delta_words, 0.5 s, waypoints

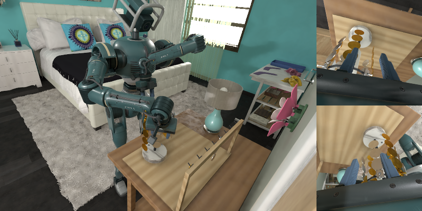R 50 468 549, 6 90 44, -99 0 14, 50. L -13 465 820, 19 96 -20, 70 1 71, 50. Base. Camera 750, 4 51 86, 100 -9 0

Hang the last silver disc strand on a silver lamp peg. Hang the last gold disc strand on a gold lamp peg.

R right 17 down 6 near 34 tipnear 2 cw 32 tipleft 1 L right 92 away 26 tipnear 1 tipright 1 B500500500
